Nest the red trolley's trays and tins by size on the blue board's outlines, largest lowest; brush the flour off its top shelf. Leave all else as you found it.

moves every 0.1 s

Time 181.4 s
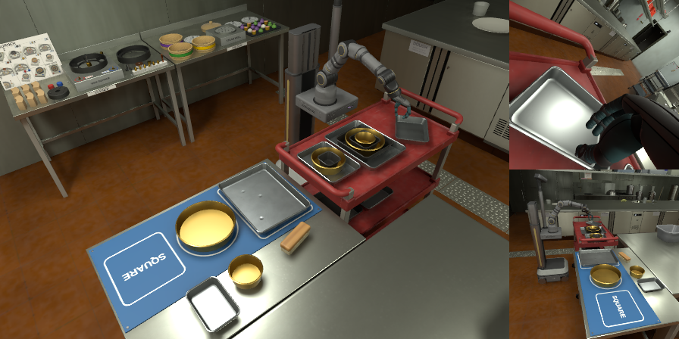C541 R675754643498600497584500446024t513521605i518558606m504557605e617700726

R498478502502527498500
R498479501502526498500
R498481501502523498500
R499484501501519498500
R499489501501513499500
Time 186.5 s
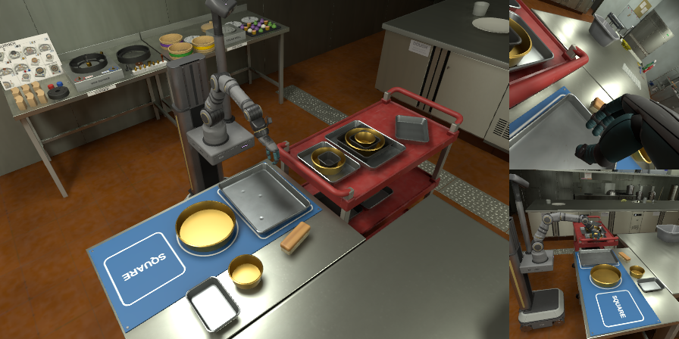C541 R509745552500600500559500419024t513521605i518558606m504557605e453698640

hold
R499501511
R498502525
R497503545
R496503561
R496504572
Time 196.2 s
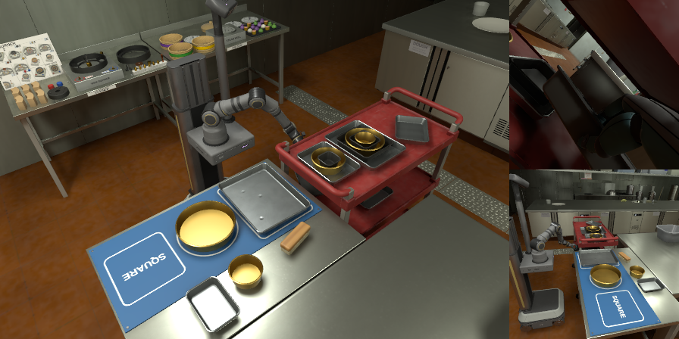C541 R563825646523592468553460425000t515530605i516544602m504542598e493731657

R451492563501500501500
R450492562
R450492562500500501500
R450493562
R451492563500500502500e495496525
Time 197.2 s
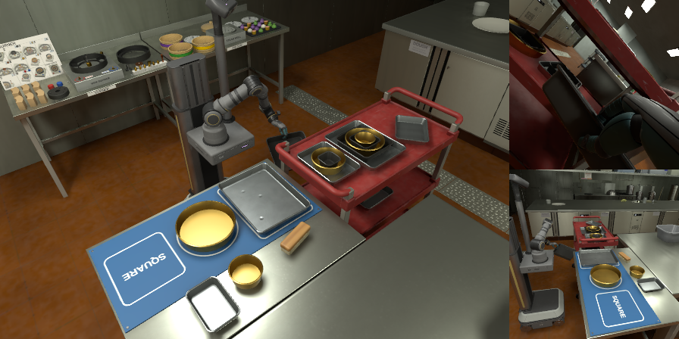C541 R531818691521593471554464424000t515530605i516544602m504542598e488723676

R480440525
R490428511
R496422504e467457483
R498419501
R499418500
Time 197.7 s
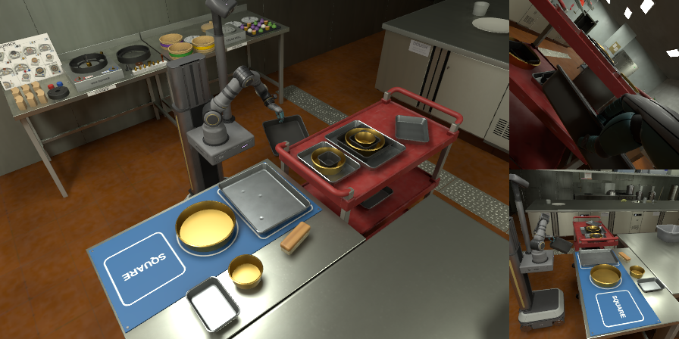C541 R526794698520594472555465424000t515530605i516544602m504542598e477709674

R499418499
R499419499
R499419499
R499419499
R499419500
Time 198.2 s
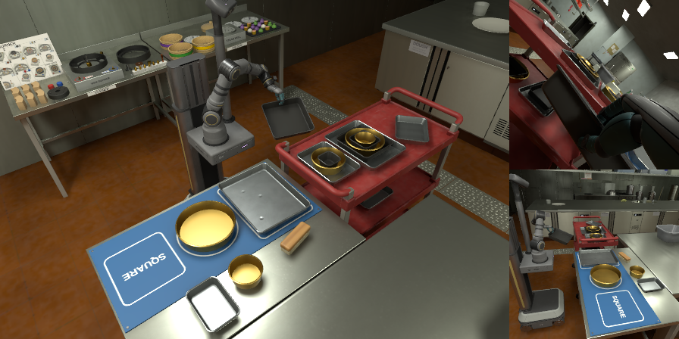C541 R526761698520594472555465424000t515530605i516544602m504542599e461697670

R499419500
R499419500
R499419499
R499419499
R499421499
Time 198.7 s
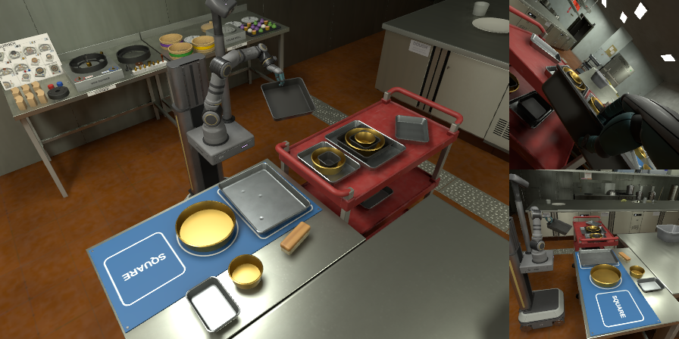C541 R526732699520594472555466424000t515530605i516544602m504542598e451693669

R499430499
R499444498
R499463497
hold
hold
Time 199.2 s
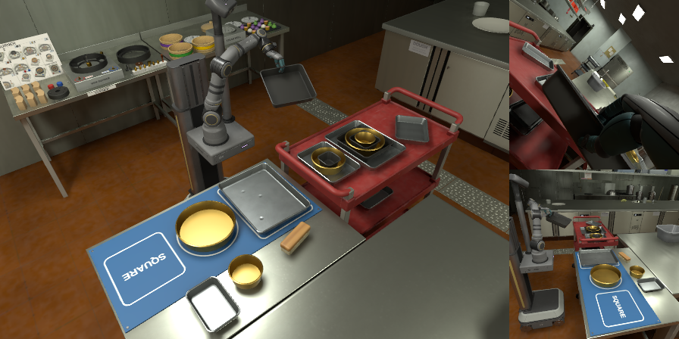C541 R526715699520594472555465424000t515531605i516544602m504542598e451693670

hold
hold
hold
hold
B500497500
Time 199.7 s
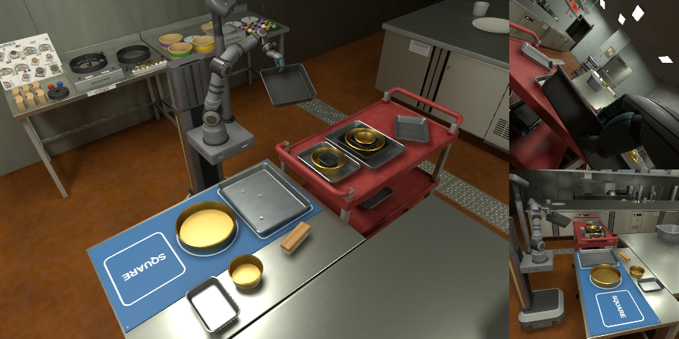C541 R526715698520594472555465424000t515530605i516544602m504542598e451693670

B500493500
R499498498 B500487500
B500482500
B501476500
B501471500
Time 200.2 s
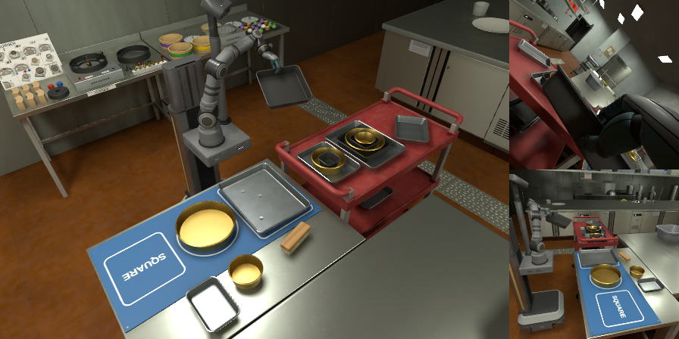C541 R521715694520594472555465424000t515531605i516544602m504542598e445693666

B501465500
B500460500
B501455500
B501451500
B501447500
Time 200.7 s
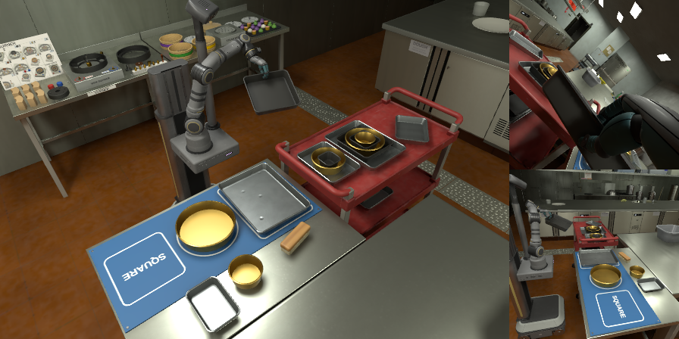C541 R503715680520594472555465424000t515530605i516544602m504542598e429693654

B501443500
R499499499 B501439500
B501435499
B501431499
B501428500
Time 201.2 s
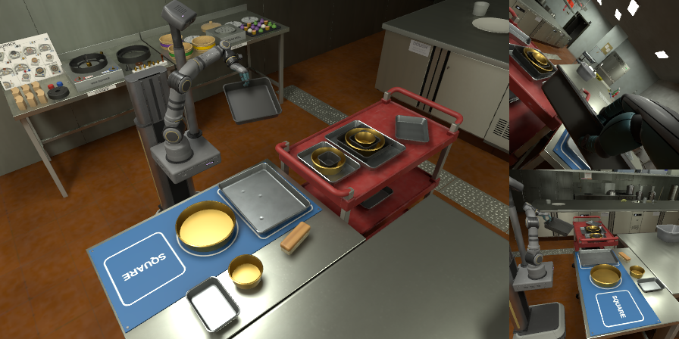C541 R478715661520594472554465424000t515530605i516544602m504542598e405693635

B501426500
B501424500
B502422500
B502420500
B501419500
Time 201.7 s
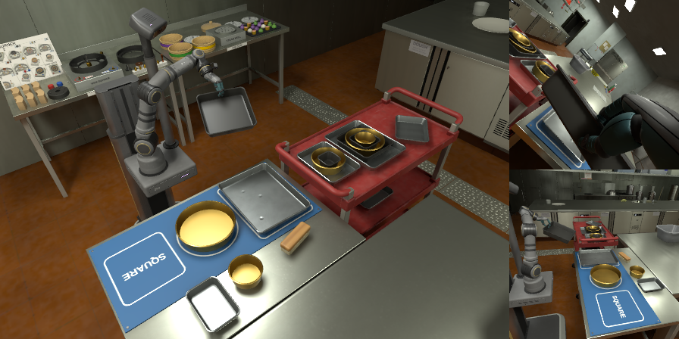C541 R450715641520594472555465424000t515530605i516544602m504542599e375693612

B501418500
B501417500
B502417499
B501418499
B502419500
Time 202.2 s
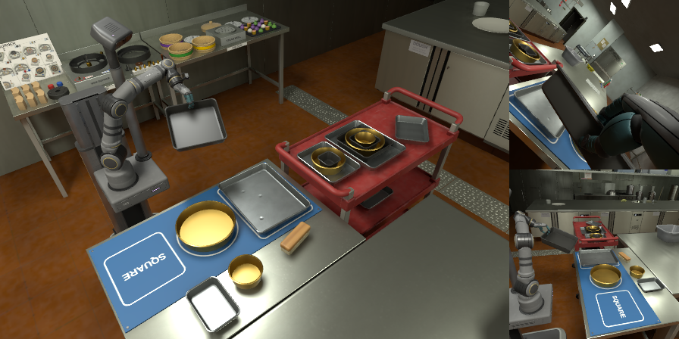C541 R414715613520594472554465424000t515531605i516544602m504542598e342693588

B501420500
B502421500
B501423500
B502425500
B501428500
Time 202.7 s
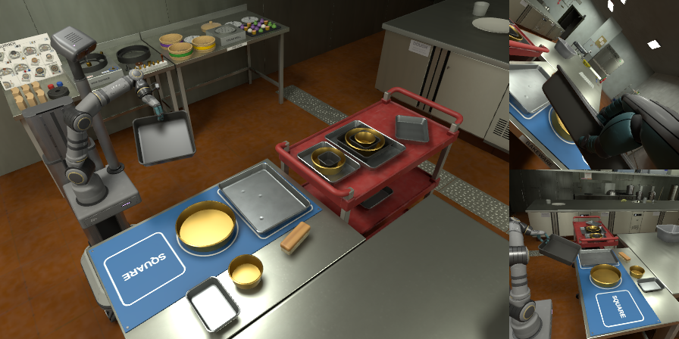C541 R387715593520594472554465424000t515531605i516544602m504542598e311693564

B501431500
B501434500
B501438499
B501441499
B501446500
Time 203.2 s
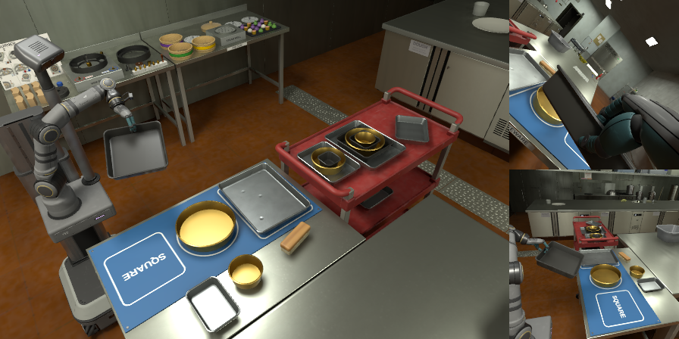C541 R359715572520594472554465424000t515531605i516544602m504542598e286693545

B501450500
B501455500
B501459500
B501464500
B500469500
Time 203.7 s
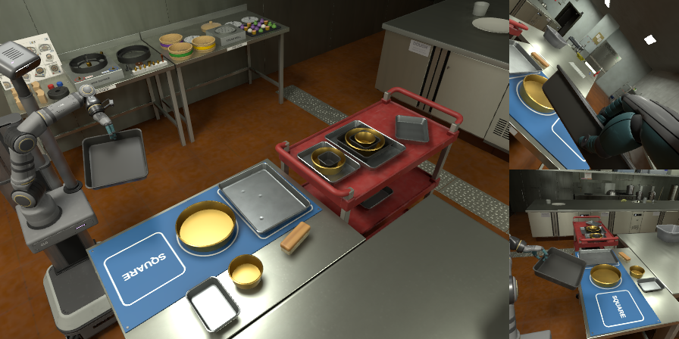C541 R342715559520594472554465424000t515530605i516544602m504542598e268693532

B500475500
B500481500
B500486500
B500491500
hold
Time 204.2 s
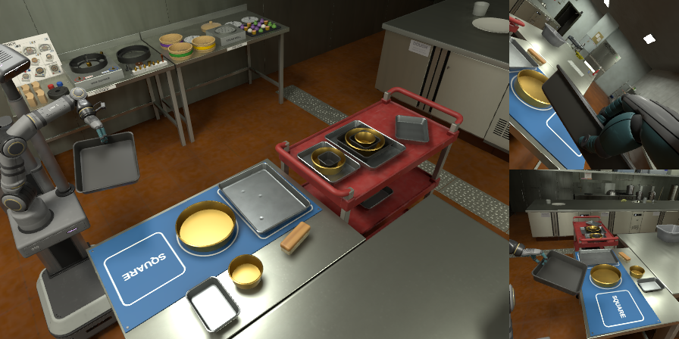C541 R335715554520594472554465424000t515530605i516544602m504542598e261693526

hold
hold
hold
hold
R503503489499499500500
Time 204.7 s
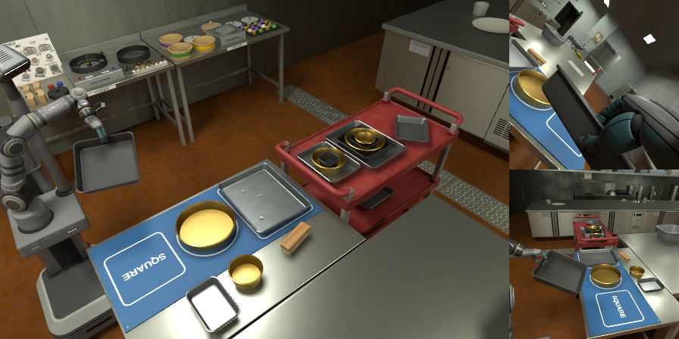C541 R336715554520594472554465424000t515530605i516544602m504542598e260693526

R508510477499497500500
R515518461500495500500
R520525448500494500500
R524530439501493500500
R526533434501493500500
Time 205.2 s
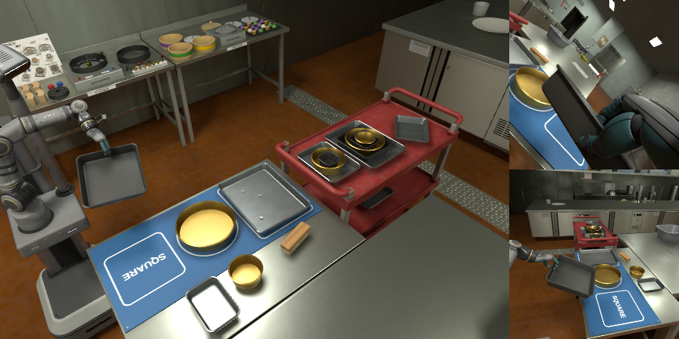C541 R342723539521594473559466427000t515531605i516544602m504542598e251691525

R527534432501492500500
R527534432500492500500
R526533432500491500500
R526533433500491500500
R526533433500491500500
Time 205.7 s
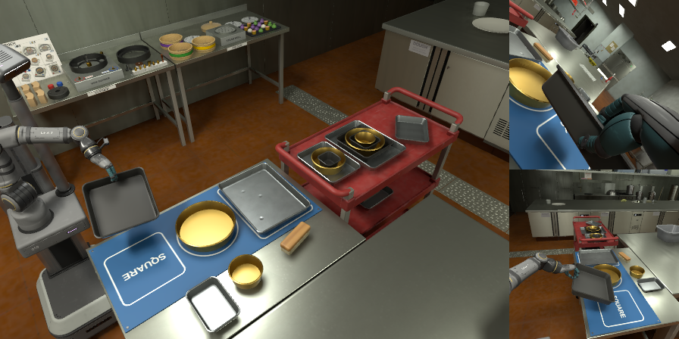C541 R350735517523595477566468432000t515531605i516544602m504542598e245690524

R527534433501492500500
R527534432501492500500
R527534432501492499500
R527534433500492499500
R526533435500492499500
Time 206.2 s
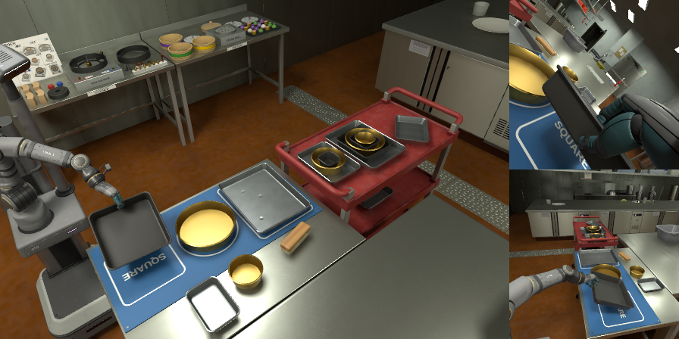C541 R360748492524595481573469439000t515531605i516544602m504542598e252691519

R523529442500493500500
R519523452500494500500
R512514468499496499500
R507507482
hold
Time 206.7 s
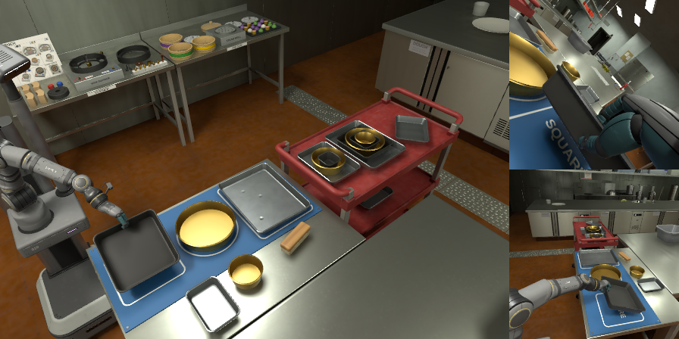C541 R366757475525595484577470444000t515531605i516544602m504542598e260693511

R501499497499499499500
hold
hold
hold
R499507500500500499500
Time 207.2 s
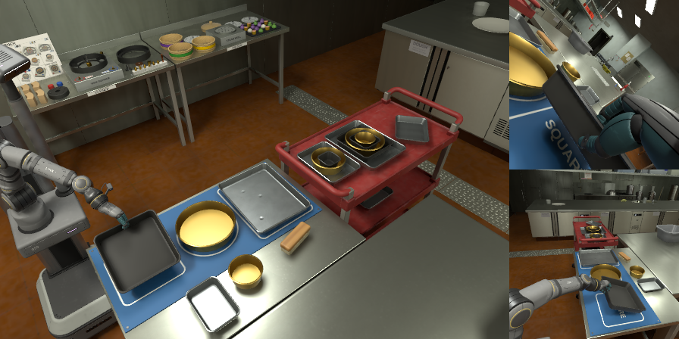C541 R367757475525595484578470445000t515531605i516544602m504542598e261693511

R498516500501500500500
R497525501502501502500
R497530502503501504500
R497534503506502509500
R496538505508504513500
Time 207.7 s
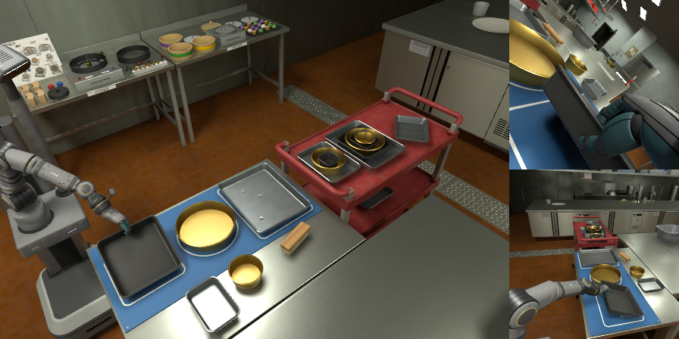C541 R366767476520597488578477442000t515531605i516544602m504542598e263694509

R496541505511506516500
R497541504512508517500
R498538503510509514500
R500532501507509510500
R500526500504508506500
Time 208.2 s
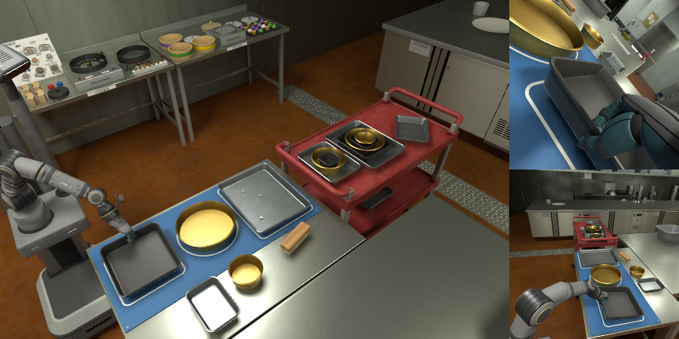C541 R365782478502600500574498433000t515531605i517541601m504540596e272699503

R500521499502507504500
R500514499501505502500
hold
hold
hold
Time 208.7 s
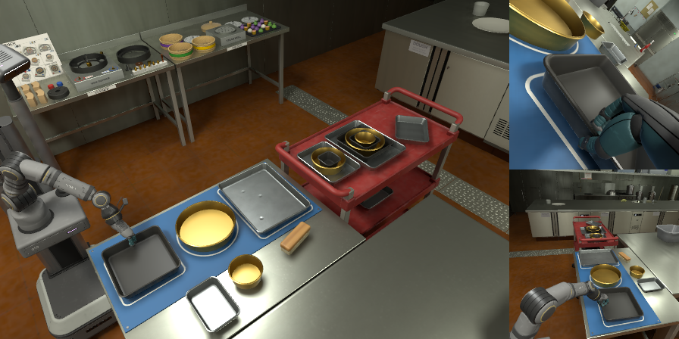C541 R365786478500600500570500429000t514531605i517541601m504540596e276702502

R499501500
hold
hold
R499500499502500501500t499516494i500492496m500493495
R499499499t500506499i500497499m500498499
Rt500499500i500501500m500501500
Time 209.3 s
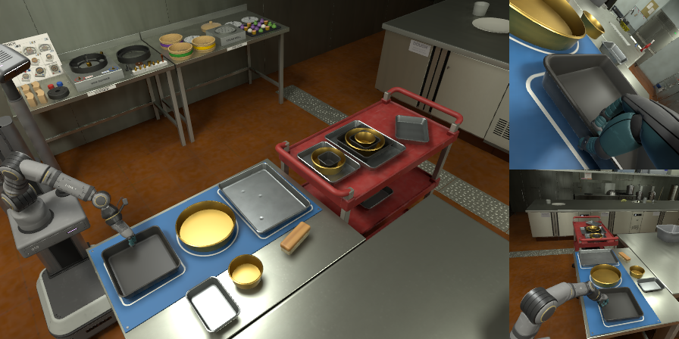C541 R365786478500600501570501429000t514530605i516541601m504540596e276702502

R500497500t500499500i500501500
R500489500t500499499i500502500m500502500
R500479499t500499500i500502500m500503501
R499467499500501500500t500494499i501507501m500508503
R499458499500502500500t499492499i501512503m500511506
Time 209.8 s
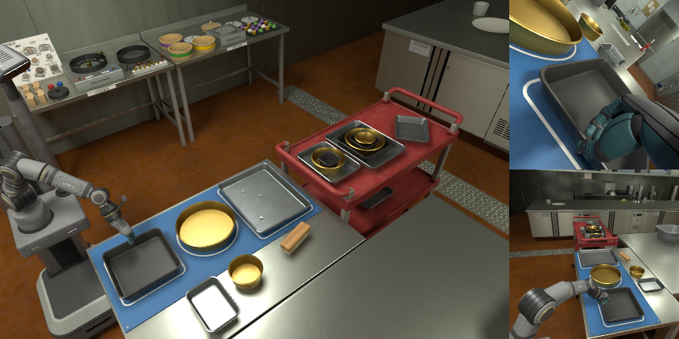C541 R365781478500600502570502429009t514524605i516547602m504546598e274701502

R498446501500504500500t498493499i501513504m500511507
R497436502500507500500t499497500i501508503m499508506
R496428504499509500500t499500500m499505503
R495425505499511500500
R495432505499510500500m500502500
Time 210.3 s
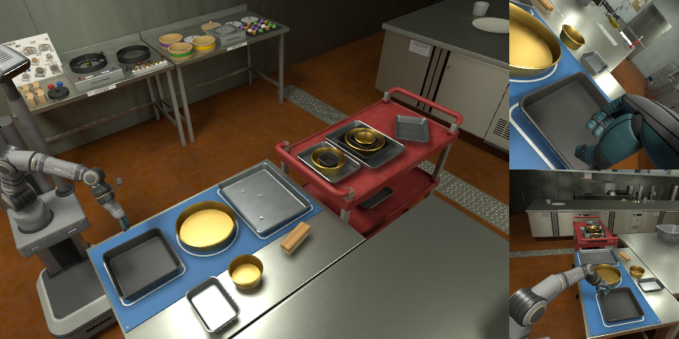C541 R364757479500600501563501422024t513520604i518557605m503556605e268697506

R496444504499508500500t500501500
R497464502
R498480501500503500500
hold
R499497499
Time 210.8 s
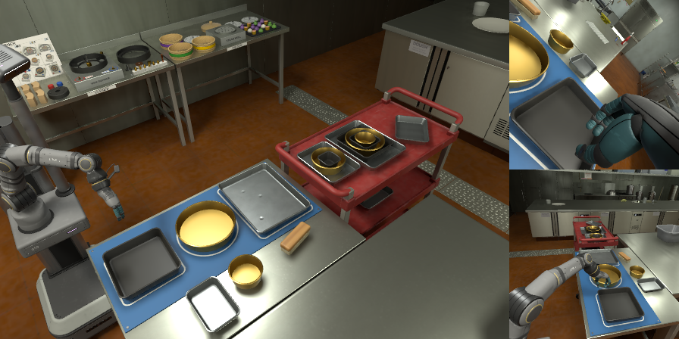C541 R363745480500600501558500419023t513521604i518557605m503557605e267696508

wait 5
R499500498
hold
hold
hold
hold
B500501500
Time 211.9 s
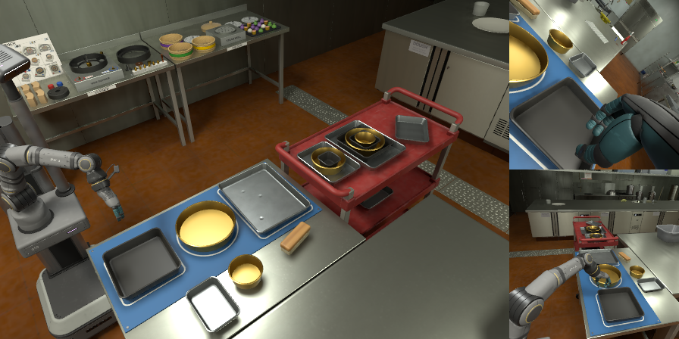C541 R363745480500600501558500419023t513521604i518557605m503557605e267696508

B500505500
B501511500
B501518500
B501525500
B501531500
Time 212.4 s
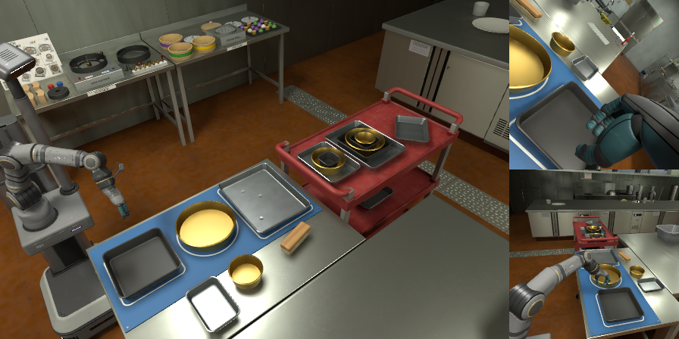C541 R368745483500600501558500419023t513521604i518557605m503557605e272696511

B502537500
B502543500
B503548500
B503553500
B503558500
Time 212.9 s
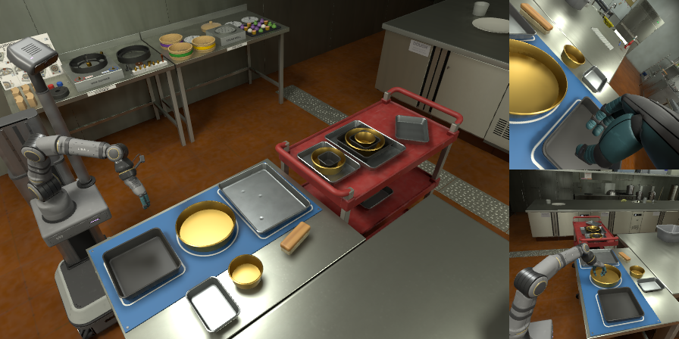C541 R386745495500600501558500419023t513521604i518557605m503557605e291696523

B503562499
B503566499
B504570500
B504573500
B504576500
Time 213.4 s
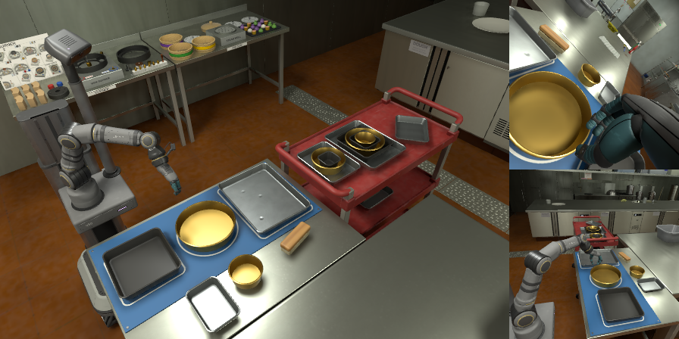C541 R411745511500600501558500419023t513521604i518557605m503557605e318696541

B504578500
B504580500
B504580500
B504581499
B504581499
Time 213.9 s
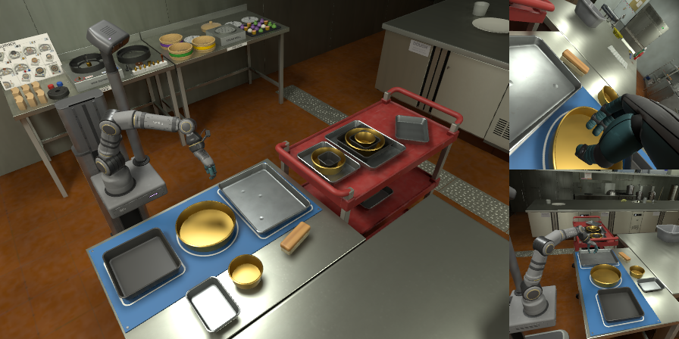C541 R444745532500600501558500418023t513521604i518557605m503557605e351696562

B504581500
B504580500
B504579500
B504577499
B503574500
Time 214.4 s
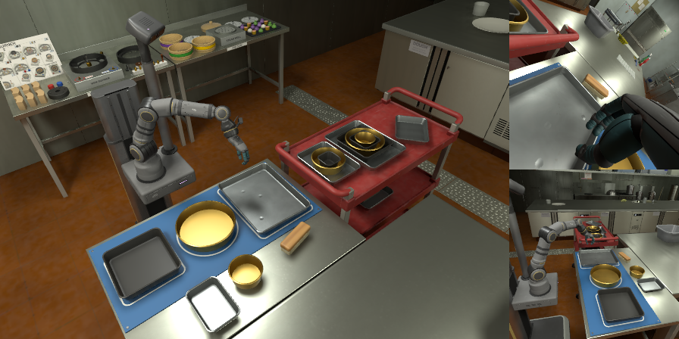C541 R477745553500600501558500418023t513521604i518557605m503557605e384696584

B503571500
B503567500
B504564500
B503559500
B503555500
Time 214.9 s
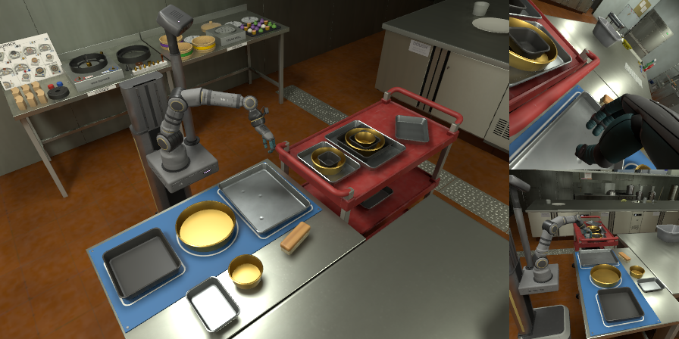C541 R508745573500600501558500418023t513521604i518557605m503557605e412696602

B502549499
B502544500
B502539500
B502533500
B502527500
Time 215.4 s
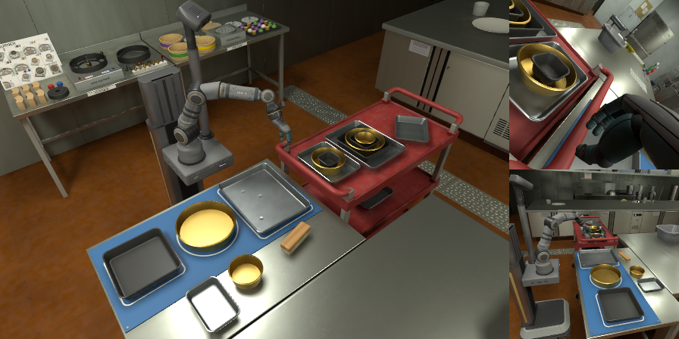C541 R526745585500600501558500418023t513521604i518557605m503557605e430696613

B501520500
B501514500
B500507500
B500504500
B500506500
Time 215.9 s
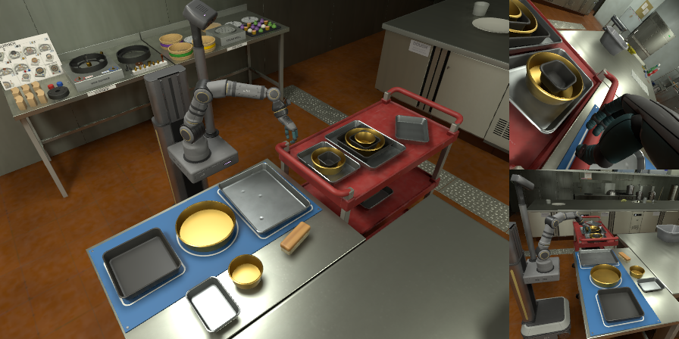C541 R531745588500600501558500418023t513521604i518557605m503557605e435696617

B501512500
B501518500
B501525500
B501531500
B502537500
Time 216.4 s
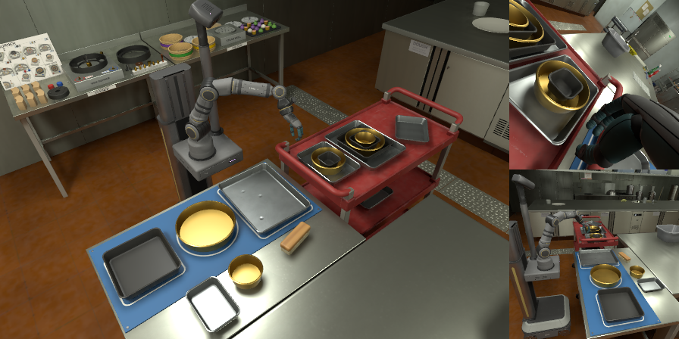C541 R539745593500600501558500418023t513521604i518557605m503557605e443696622

B502543500
B503548500
B503554500
B503558500
B503563500
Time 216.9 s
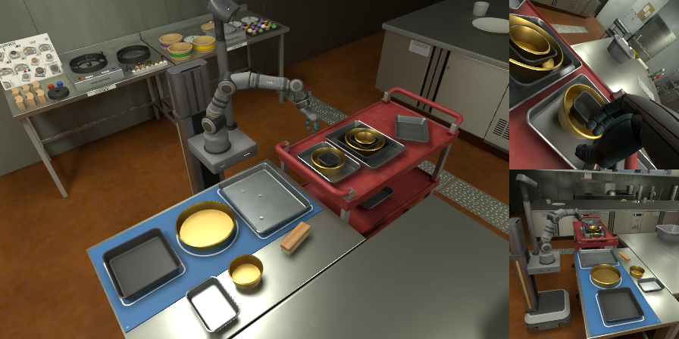C541 R559745606500600501558500418023t513521604i518557605m503557605e464696635

B503566500
B503570500
B503573500
B504576501
B504578501
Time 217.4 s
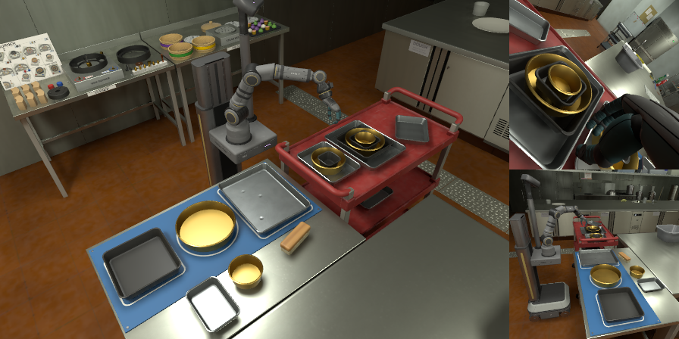C541 R589745626500600501558500418023t513521604i518557605m503557605e493696654

B504579500
B504580500
B504581500
B504582500
B504581500
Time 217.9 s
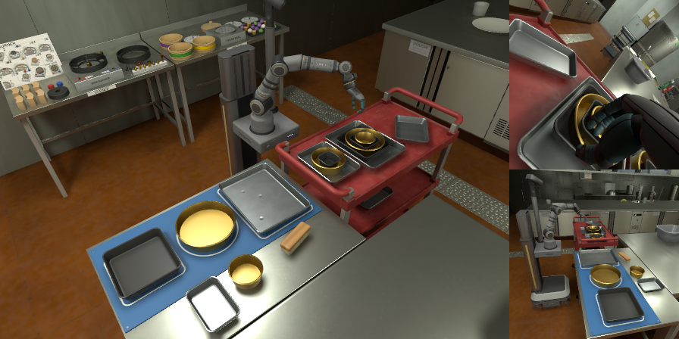C541 R622745647500600501558500418023t513521604i518557605m503557605e527696676

B504580500
B504578500
B504577500
B504574501
B503571500
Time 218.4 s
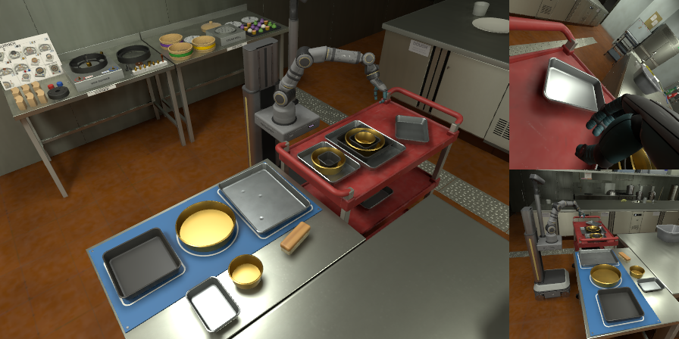C541 R652745666500600501558500418023t513521604i518557605m503557605e559696697

B503567500
B503564500
B503560501
B503555500
B503550500
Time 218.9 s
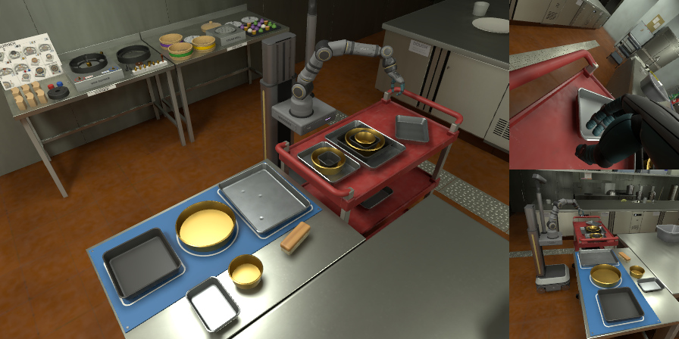C541 R681745686500600501558500418023t513521604i518557605m503557605e585696714

B502544500
B502539500
B502533500
B502527500
B501521500
